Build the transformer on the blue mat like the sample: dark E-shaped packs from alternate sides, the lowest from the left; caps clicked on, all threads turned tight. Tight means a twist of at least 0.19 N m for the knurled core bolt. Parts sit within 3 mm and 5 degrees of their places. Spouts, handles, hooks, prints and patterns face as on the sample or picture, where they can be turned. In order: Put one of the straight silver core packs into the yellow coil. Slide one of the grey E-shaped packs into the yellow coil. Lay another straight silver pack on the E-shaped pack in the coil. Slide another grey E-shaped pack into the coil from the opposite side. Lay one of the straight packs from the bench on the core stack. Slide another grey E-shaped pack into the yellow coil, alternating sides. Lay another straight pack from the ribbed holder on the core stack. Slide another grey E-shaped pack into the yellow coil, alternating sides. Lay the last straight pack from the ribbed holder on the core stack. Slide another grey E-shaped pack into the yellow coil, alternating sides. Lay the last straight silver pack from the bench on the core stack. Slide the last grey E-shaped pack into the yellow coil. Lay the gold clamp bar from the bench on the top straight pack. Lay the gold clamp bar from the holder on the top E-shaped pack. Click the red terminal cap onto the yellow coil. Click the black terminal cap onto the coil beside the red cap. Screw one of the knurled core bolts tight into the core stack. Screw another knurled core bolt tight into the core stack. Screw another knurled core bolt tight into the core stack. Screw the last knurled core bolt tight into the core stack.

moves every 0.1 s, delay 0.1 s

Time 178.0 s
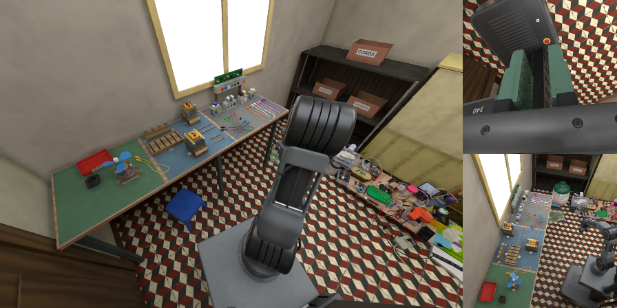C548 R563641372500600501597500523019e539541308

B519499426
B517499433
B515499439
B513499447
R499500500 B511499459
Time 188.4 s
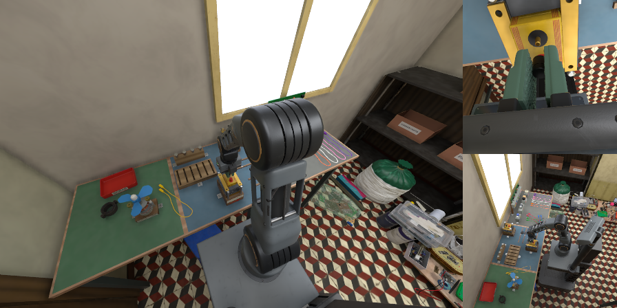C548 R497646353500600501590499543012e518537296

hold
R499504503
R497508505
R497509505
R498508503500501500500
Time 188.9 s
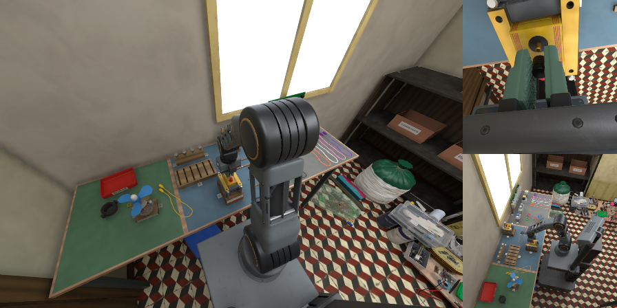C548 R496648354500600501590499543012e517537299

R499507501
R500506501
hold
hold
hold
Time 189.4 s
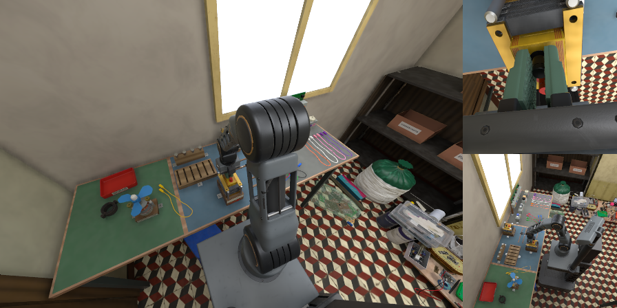C548 R496651355500600501590499543012e516538302

R500504500
R500509500
R500511500
R500514499
R500515499499500500500
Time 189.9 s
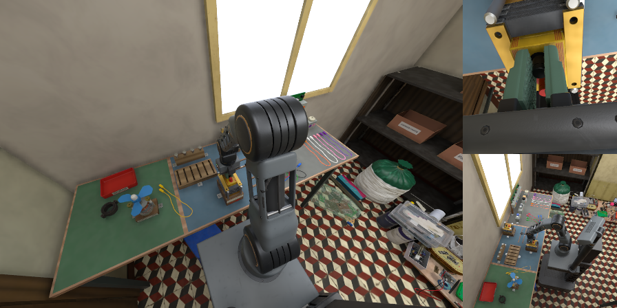C548 R495652356500600501590499543012e516539303

hold
hold
R500511499
R500507499
R500503499
R500500499
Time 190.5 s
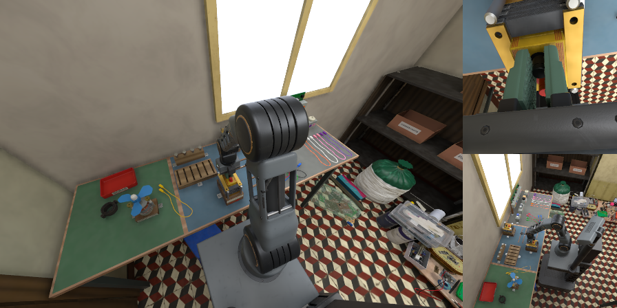C548 R495651355500600501590500543012e516539302

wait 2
R500499500
hold
R500500500500500500510
R500500500500500500506
hold
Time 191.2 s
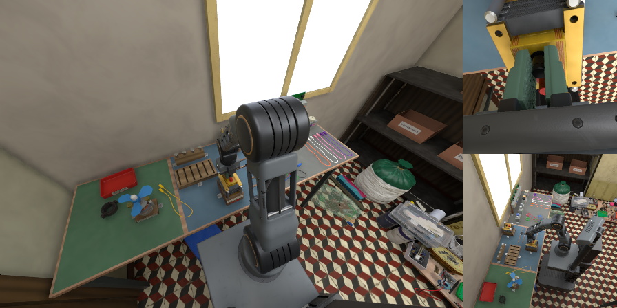C548 R496651355500600500590500543012e516539302

R500500500
hold
hold
hold
hold
R500500500500500500482
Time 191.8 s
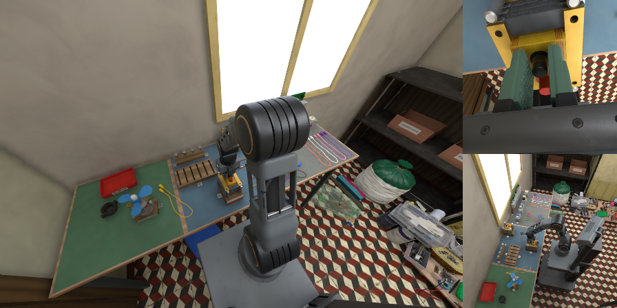C548 R496651355500600500590500543018e516539302

hold
hold
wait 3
R500496500
R500493500
R500497500
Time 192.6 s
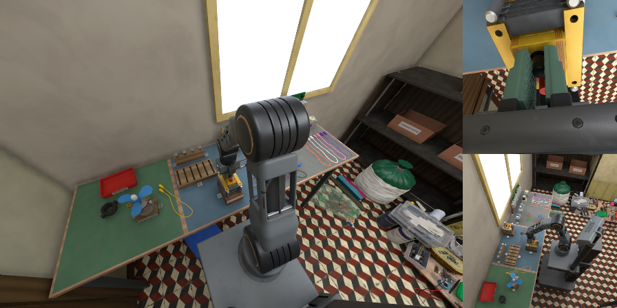C548 R496651355500600500590500543012e516538301

R500503500
R500504500
R500502500
hold
hold
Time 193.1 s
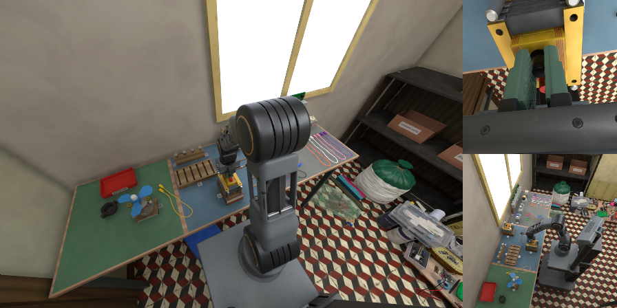C548 R496651355500600500590500543012e516538302

R500505500
R500510500
R500513500
R500517500
R500518500
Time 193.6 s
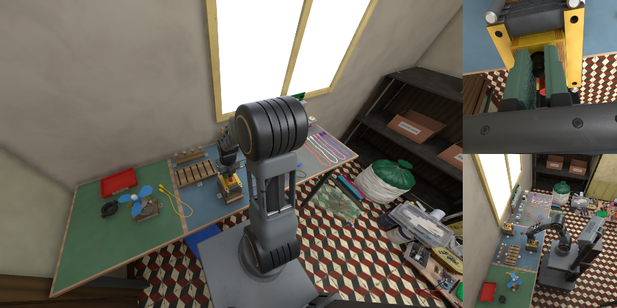C548 R495652356500600501590500543012e516539303

hold
hold
R500513500
R500508500
R500504500
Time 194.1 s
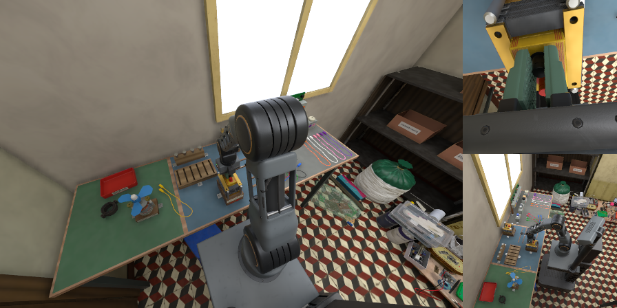C548 R495652356500600501591500543012e516539303

R500500500
R500499500
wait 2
R500499500500500500510
R500499500500500500506
hold
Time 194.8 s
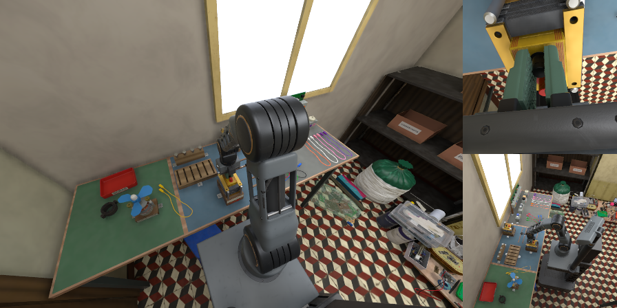C548 R496651355500600501591500543012e516539302

hold
hold
hold
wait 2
R500493500500500500518
R498485502
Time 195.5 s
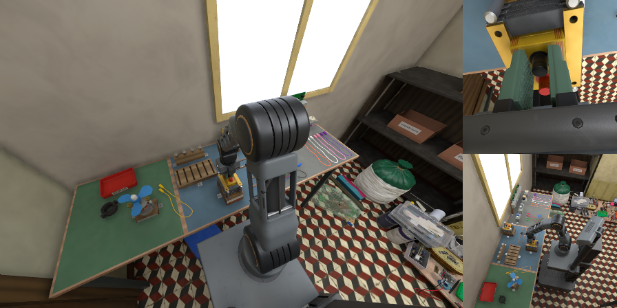C548 R496651355500600500590500543018e516539302

R490482513
R481487525
R474497534
R472506538
R471511539
